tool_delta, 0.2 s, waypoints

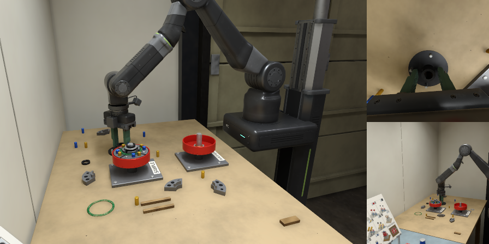R -220 369 861, 0 100 0, 85 0 -53, 44. Base. Camera 395, 0 31 95, 100 -1 0

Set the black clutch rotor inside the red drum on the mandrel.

R500501501500500500460 B500500500
